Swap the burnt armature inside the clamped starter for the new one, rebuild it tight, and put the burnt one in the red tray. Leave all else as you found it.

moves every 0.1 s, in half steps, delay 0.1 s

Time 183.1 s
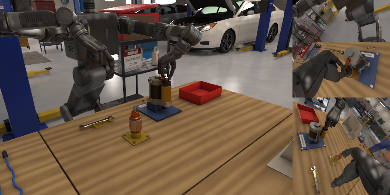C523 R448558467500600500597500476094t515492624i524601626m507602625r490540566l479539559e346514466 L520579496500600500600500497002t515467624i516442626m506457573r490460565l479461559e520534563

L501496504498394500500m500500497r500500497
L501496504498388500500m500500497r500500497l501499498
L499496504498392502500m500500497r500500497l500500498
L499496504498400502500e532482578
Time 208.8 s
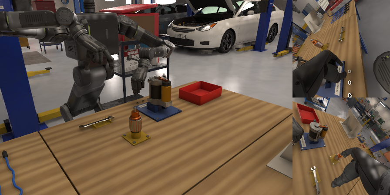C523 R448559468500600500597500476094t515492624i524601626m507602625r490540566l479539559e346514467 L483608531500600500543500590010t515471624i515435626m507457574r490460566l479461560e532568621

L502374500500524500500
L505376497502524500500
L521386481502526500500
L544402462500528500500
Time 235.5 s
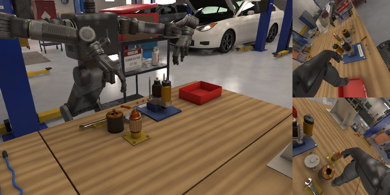C523 R462576465501600500586500449090t515494625i524599626m506599626r490541566l479539560e364514460 L542571545500600500553500585063t515491624i523413626m506413625r490460566l479461559e539540636

R568466568500482500500t500511500i500489500m500489500e581460499
R584484582500478500500t500510500i500489500m500489500
R589494587500478500500t500509500i500489500m500488500
R591500591500478500500t500509500i500489500m500488500
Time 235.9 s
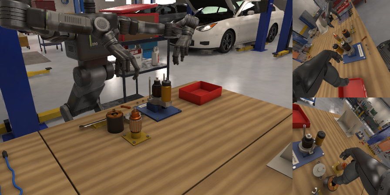C523 R477570479500600500592500461067t515505625i524587626m506587626r490541566l479539560e379507460 L542571545500600500553500585064t515492624i523414626m506413625r490460566l479461559e539540636

R589498589500478500500t500509500i500489500m500488500
R589496591500476498500t500509500i500495500m500495500e611488528
R587498589500476498500t500509500i500494500m500495500
R580502582500478498500t500501499m500497499
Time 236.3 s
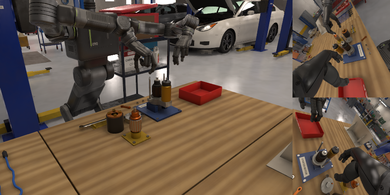C523 R497570497500600500597500477045t515516625i524575626m506575626r490541566l479539560e403504463 L542571545500600500553500585064t515492624i523414626m506413625r490460566l479461559e539540636

R566510567500482498500t501510498i499490499m500491498r500500498l500500498
R540526541500490498500t500503500i500499500m500499500r500499500l500499500
R517542519500496498500t500509499i499497499m500497499r500500499l500500499
R501530504t499499501i500504500m500503501r500500501l500500501
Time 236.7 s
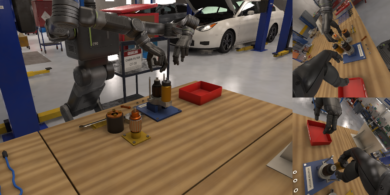C523 R510574509499600500599501487032t515523624i524569625m506570625r490540565l479539559e420506469 L543571545500600500553500585064t515492624i523414626m506413625r490460566l479461559e539539636

R498510502
hold
hold
hold
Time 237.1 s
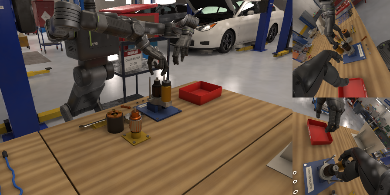C523 R510577510500600500599500487034t515522625i523572625m506572625r490540566l479539560e422509469 L542571545500600500553500585064t515492624i523414626m506413625r490460566l479461559e539539636

hold
R496496497
hold
hold
R496498499500498500500
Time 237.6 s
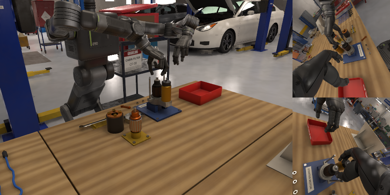C523 R510577510500600500599500487035t515522625i523572625m506572625r490540566l479539560e421509469 L542571545500600500553500585064t515492624i523414626m506413625r490460566l479461559e539539636

hold
hold
R498514500
R498530500
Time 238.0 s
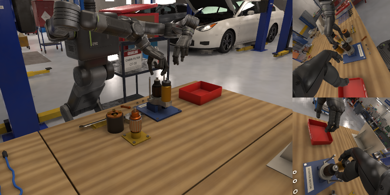C523 R510577510500600500599500488035t515522625i523572625m506572625r490540566l479539560e421509469 L542571545500600500553500585064t515492624i523414626m506413625r490460566l479461559e539539636

R496538501
R496534499
R496520499
R498506500t500505500i500498500m500497500
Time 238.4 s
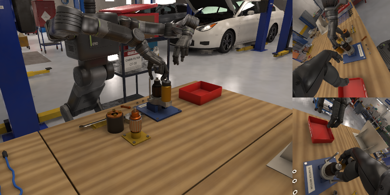C523 R510584510500600500599500488035t515522625i523572625m506572625r490540566l479539560e422513469 L542571545500600500553500585064t515492624i523414626m506413625r490460566l479461559e539539636

Rt500507500i500496500m500495500
Ri500496500m500495500
Rt500501499i500496500m500495500
Ri500496500m501500500
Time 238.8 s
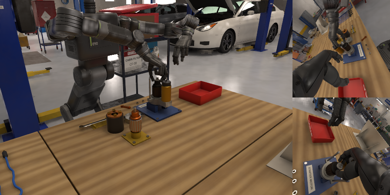C523 R510585510500600500599500488026t515527625i523569625m506568625r490540566l479539560e423514469 L542571545500600500553500585064t515492624i523414626m506413625r490460566l479461559e539539636

Ri500495500
Ri500495500m500501500
Rt501506499i500498499m500496499r500500499
Rt501512498i499497499m499493498r500500497l500500497
Rt501509499i499499499m500495499l501500497
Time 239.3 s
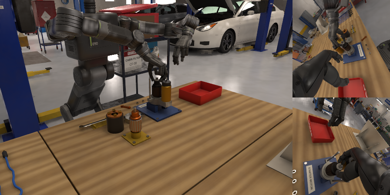C523 R510585510500600500599500488025t515526624i524565626m506567625r490540566l479539560e423514469 L542571545500600500553500585064t515492624i523414626m506413625r490460566l479461559e539539636

Rt501506499i499498499r500500497
Ri500497499r500500497l500500498
Rt500504499
Ri500498500r499501498l500501499
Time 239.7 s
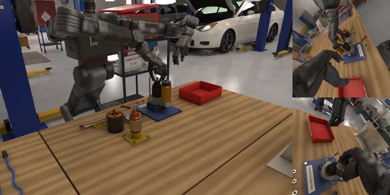C523 R510585510500600500599500488020t515529624i523564625m506564625r491540563l479539557e423514469 L542571545500600500553500585064t515492624i523414626m506413625r490460566l479461559e539539636

Rt500505499
Rr500501500
R496494499
R496486499
R498480500t500506499i500497500m500496499
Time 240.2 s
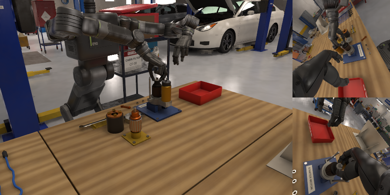C523 R510584510500600500599500488020t515529624i523564625m506564625r490541561l479540555e422513469 L542571545500600500553500585064t515492624i523414626m506413625r490460566l479461559e539540636

R498474502t500507498i500497499m500495498r500500499l500500499e501478506
R498466502t500508498i499495499r499500498l500500498e499474506
R496458497t500510498m500495499r499501497
R489464480500504500500i499495499l500501498
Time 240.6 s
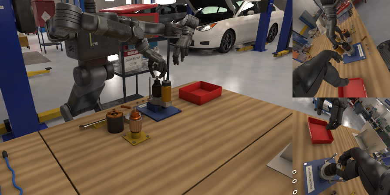C523 R510580510500600500599500488017t515531624i524563625m507562625r490541560l479540554e422509469 L542571545500600500553500585064t515492624i523414626m506413625r490460566l479461559e539540636

R481478456500508502500t501511497i500494498m499495498r500501498l500501498
R469490426500514500500m499494498r500501498
R461494401500520500500
R453498385500522500500
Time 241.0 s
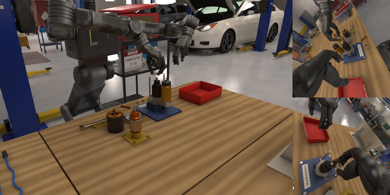C523 R507574501500600500598500482016t515531624i524563625m506562625r490542557l478541552e415507467 L542571545500600500553500585064t515492624i523414626m506413625r490460566l479461559e539539636

R452498381500522500500 L494496497500498500500
R451498377500524500500 L486498488500492500500
R450498379500524500500e432506483 L472498473500486500500
R451500377500524500500e435502488 L458500457500480500500
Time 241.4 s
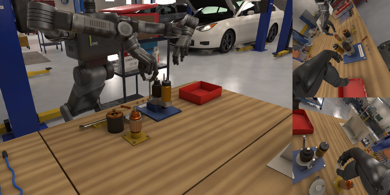C523 R497574476500600500594500466016t515531624i524562625m506561625r490543557l478541552e399509461 L541571544500600500550500586064t515492624i523414626m506413625r490460566l479461559e539539636

R452502379500522500500 L446500443500474500500
R458514392498520500500 L434500431500468500500
R463534411498518500500 L425500421500464500500
R478550448t501512497i498494499l500501499 L426500419498462500500
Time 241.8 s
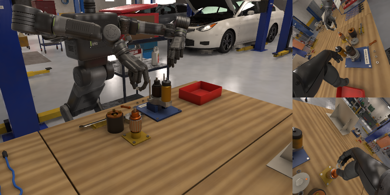C523 R487576452500600501588500452016t515531624i524562625m506561625r490543557l478541552e388511459 L531571532500600501534500594064t515492624i523414626m506413625r490460566l479461559e540540629

R491560480500504500500t501511497 L427500422498462500500e504496424
R498552500 L436500433500466500500
R499540504 L446498445500472500500
R499520504 L460500461498478500500
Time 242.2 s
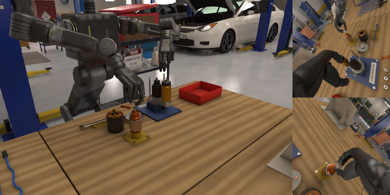C523 R484588445500600501585500447016t515531624i523563626m506561625r490543556l478542551e387517458 L516572516500600500508500600064t515492624i523414626m506413625r490460566l479461559e541540613

L470500471498484500500
L484500487
L494498497
hold
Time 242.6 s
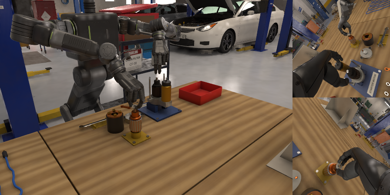C523 R484590445500600500585500447016t515531624i523563626m506561625r490543556l478542551e387519457 L509572509500600500497500600064t515492624i523414626m506413625r490460566l479461559e540540604

hold
hold
L500498502500498502500
R499498504 L501498504
R501496504 L501500504500500500500
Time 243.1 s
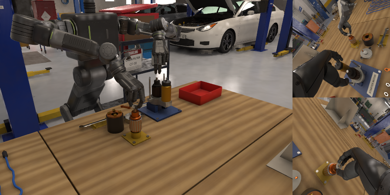C523 R484590445500600500585500447016t515531624i523563626m506561625r490543556l478542551e387518457 L510572509499600500496500600064t515492624i523414626m506413625r490460566l479461559e540540604

hold
L499498504
hold
R498500502
R496504501492500499500
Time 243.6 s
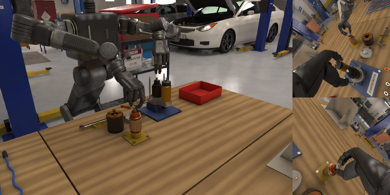C523 R484590445500600500585500447016t515531624i523563626m506561625r490543556l478542551e388518457 L510572510500600500496500600064t515492624i523414626m506413625r490460566l479461559e540540605

R495508503488500496500
R495510505488500496500
R497512504492500497500
R497514504
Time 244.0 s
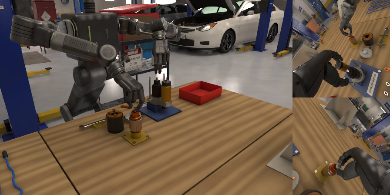C523 R484592445502600493585495448016t515531624i523563626m506561625r490543556l478542551e387520457 L510572510500600500496500600064t515492624i523414626m506413625r490460566l479461559e540540605

R500514502
hold
R500500502t500510497m500496498r500500499
hold
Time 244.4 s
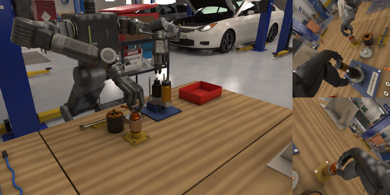C523 R484595445503600493585494448015t514531624i523563626m506560625r490543556l478542551e387521457 L510572510500600500496500600064t515492624i523414626m506413625r490460566l479461559e540540605

hold
Rt501508498i500494498m500498499
R500498502500498500500t501502500i500498500m500499500
Rt500499500i500501500m500501500
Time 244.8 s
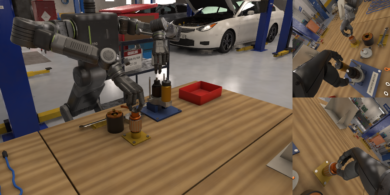C523 R484595445503600493585494448015t513531624i524563626m506561624r490543556l478542551e387521457 L510572510500600500496500600064t515492624i523414626m506413625r490460566l479461559e540540605

Rt500499500i499502500
Rt500498500i499502500m500502500
Rt500498500i500503500m500503500 L500502502
Rt501495500i500506500m500507501r500499502l500499501 L498518502
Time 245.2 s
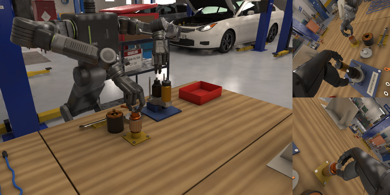C523 R484595445503600493585494448020t513529624i523565626m506562624r490543556l478542551e387521457 L510572510500600500496500600064t515492624i523414626m506413625r490460566l479461559e540540605

R500500502t501489500i500510500m500513501r500499504l501497503e506494501 L497538504
R500508502502500500500t501485500i500514499m500516500l501497504 L499548504
R500516502t501483500i501516500m500517500r500499506l500500504 L502546502
R500524502504500501500l501500503 L500546502
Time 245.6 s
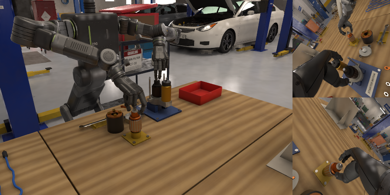C523 R484596445502600494585495448046t514516624i523578625m506577625r490542559l478539554e388521457 L510580510500600500496500600064t515492624i523414626m506413625r490460566l479461559e539544606

R500524502504502503500r500500504 L498546502
R500524502504502503500r500500502l500500502 L498546502
R500524502504500501500r500500502l500500502 L500544502e495516503
R498524500504500501500m500501500 L500546502
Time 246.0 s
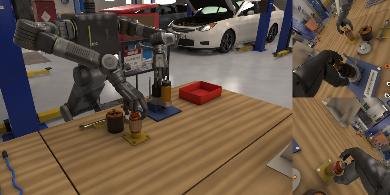C523 R484602445501600496585497448064t515507624i524586626m506586625r490541564l478540557e389523457 L510590510500600500496500600064t515492624i523414626m506413625r490460566l479461559e538549607

R498524502504500501500l500500501 L500540502
R500524502504500503500r500499501l500500501 L497526504
R502522502 L500508502t500497500i500502500m500503500
R502512502502500500500 Lt500495500i500504500m500505500
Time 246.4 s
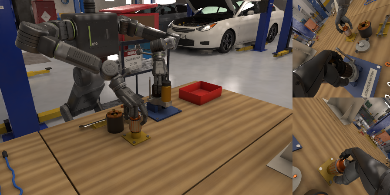C523 R484607445500600499585500448064t515507624i524586626m506586625r490540566l478540559e391526457 L510598510500600500496500600064t515492624i523414626m506413625r490460566l479461559e537552608

L500498502t500495500m500505500
Rl501499501 Lt500495500i500504500m500505500
Lt500496500i500505500m500505500
Lt500496500m500505500
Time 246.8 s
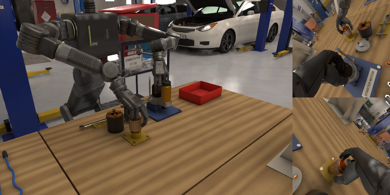C523 R484609445500600500585500448064t515507624i524586626m506586625r490540566l479539560e391527457 L510598510500600500496500600053t515487624i523419626m507419625r490460566l479461559e537552608

Lt500496500i500505500m500505500
R498498502 Lt500501500i500505500m500502500
Li500502500m499500500
Lt501490499i500504499m499505499r500500499
Lt502478496i499508498m499509497r500500497l500499498
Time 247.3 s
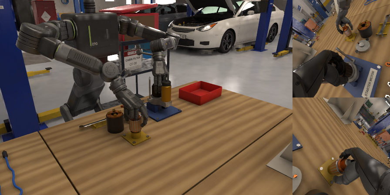C523 R484609445500600500585500448064t515507624i524586626m506586625r490540566l479539560e391527457 L510598510500600500496500600049t515487624i524423626m507422625r490460566l479461559e537552608

Lt502471493i499513497m500513496l501500497
Rt500503500i500499499m500497500 Lt502473494r500500497l501500497
Rt500505500i500497499m500495500 Lt502473494i499514498m500514497r500500497l501499498
Rt500505500i500496500 Lr500500497l501500498
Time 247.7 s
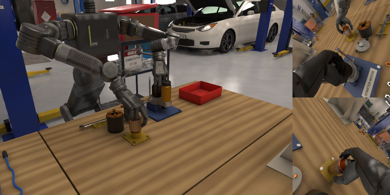C523 R484609445500600500585500448063t515508624i524586626m506586625r490540566l479539560e391527457 L510598510500600500496500600044t515483624i524424625m506423625r490460563l479461557e537552608

Rt500505500i500494500m500495500 Lr500500497l500500498
Rt500504500i500494500m500495500
Rt500504500i500495500m500495500 Lt502472493i498514497r500499497l500500498
Rt500504500i500495500m500495500
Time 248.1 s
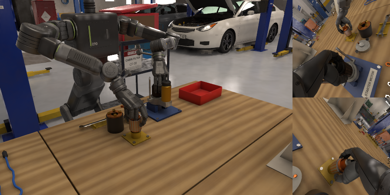C523 R484609445500600500585500448051t515514624i524580625m506579625r490540566l479539560e391527457 L510598510500600500496500600044t515483624i524424625m506424625r490460559l479461554e537552608

Rt500504500i500495500m501500500
Ri500498500m500498500 Lr499499499l500499499
Rt501515498i499494499m500493498r500501498l500501498
Rt502524495i498489498m500487496r500500497l501500497
Rt502527494i498487498m500486496r500500497l501500497 Lr500499499l500499499
Rt502528493i499486497m500485496r500500497l501500497
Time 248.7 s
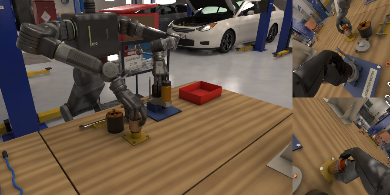C523 R484609445500600500585500448045t515517624i524576625m506577625r490540565l479539558e391527457 L510598510500600500496500600044t515483624i524424625m506424625r490459557l478460552e537552608

Rr500500497
Rr500500497l500500498
Rr500500497l500500498
hold
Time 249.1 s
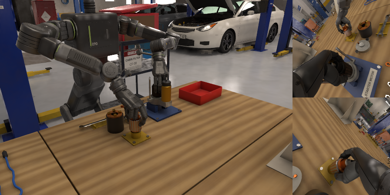C523 R484609445500600500585500448044t516517624i524576625m507577625r490540561l479539555e391527457 L510598510500600500496500600044t515483624i524424625m506424625r490458556l478459551e537552608

R500494502m499485496r500501497l500501498 L500496502
R500484502 L500484502
R500472502 L500472502
R500460502r499501499l500501499 L498460502
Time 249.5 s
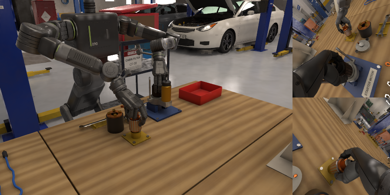C523 R484608445499600500585501448044t516517624i524576625m506577625r490541558l479540552e391527457 L510597510500600501496499600044t515483624i524424625m506424625r490458556l478459551e537552608

R501452504 L497452504
R499452506 L497444504
R499444504r500501499l500501499 L498440502
R500434502 L500430502
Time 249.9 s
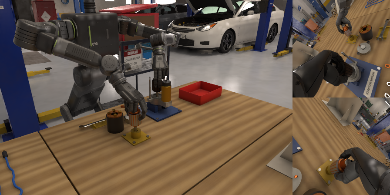C523 R484601445500600500585500448044t516517624i524576625m506576625r490541557l478541552e389523457 L510589510500600500496500600044t515483624i524424625m506424626r490458556l478459551e538549607

R500426502 L497426504
R500424502 L497426506
R499424504e495464505 L492438511e505468495
R499424504e497466506 L484458522500498500500e505476505
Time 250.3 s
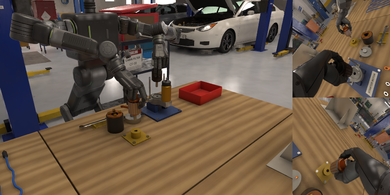C523 R484589445500600500585500447044t516517624i524576625m506576625r490542556l478542551e387517457 L510577510500600500496500600044t515483624i524424625m506424626r490458556l478459551e539543606

R499424504e495468505 L474476534500496500500e504486513
R499424504e497472506 L462490549500494500500e503496521
R499424506e497472506 L460494559500492498500e504500529
R502426511e501472506 L473498558500492498500e503502533
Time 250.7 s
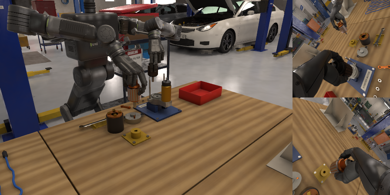C523 R484573445500600500585500448044t516517624i524576625m506576625r490542556l478542551e385511459 L504572518500600500493500600044t515483624i524424625m506424626r490458556l478459551e540540609

R505426517500498500500e505472507 L492502553500490498500e504500539
R509432530500496500500e511474508 L517508547500490498500e501500545
R516438541498496500500e515474508 L540514543501490496500e500502553
R520450554498494500500e521474509 L562516540501488494500e497502560
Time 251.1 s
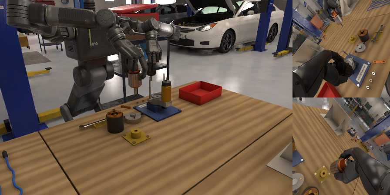C523 R486560449500600500586500449044t516517624i524576625m506576625r490542556l478542551e385505460 L504575528502600500486500599044t515483624i524424625m506424626r490458556l478459551e541541617

R521462562500492500500e525478510 L573518540503486494500e496500564
R522472568500492500500e529480509 L581520541501486492500e492498564
R523482571500492500500e533484509 L579522541501486492500e491498559
R524488569500492500500e535486510 L579518539501486492500e490496553
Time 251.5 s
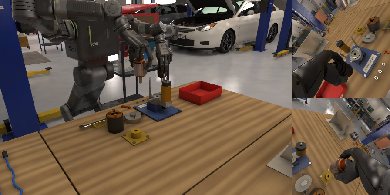C523 R491554462500600500588500453044t516517624i524576625m506576625r490542556l478542551e389501462 L520580536506600502476500597044t515483624i524424625m506424626r490458556l478459551e540541631

R524492569500492500500e537488512 L579516537504484490500e489496541
R522492568500492500500e539488512 L582514533504484488500e492496537
R521492570500492500500e538488514 L582512531504484488500e491496529
R522490568500492498500e540486514 L582510529504482488500e495496521
